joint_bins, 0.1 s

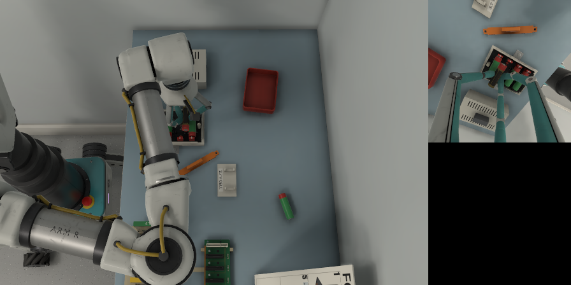R joints 92 25 -87 126 88 -93 -74, 450 32 55, 0 1 -100, -99 10 0, 8, tips 0 -19 196, 4 5 199, -3 5 199. Torso joints 265. Camera 494 -417 1071, 3 35 -94, 100 -8 0

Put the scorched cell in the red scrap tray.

130 121 127 112 128 129 127 91 128 128 128 128 128 128 128 128 128 127
